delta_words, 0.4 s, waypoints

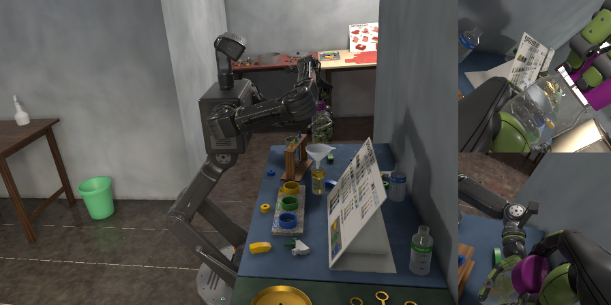R 321 522 1547, 0 100 0, 67 0 75, 48, tips 14 16 124, 25 78 125, 7 80 125, -9 40 59, -21 40 53. L 297 621 1516, -79 4 -61, -61 -3 79, 26, tips 13 -13 123, 21 -61 127, 5 -47 124, -13 -55 121, -29 -71 109. Base. Camera 1642, -5 41 91, 99 11 0

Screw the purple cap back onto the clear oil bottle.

R right 1 up 1 away 2 cw 27 close 15t506541486i497478495m499480495r499502498l500501499 L right 0 tipaway 0 close 15t502465493i498532487m500504498r500501500l500501500 B500500500
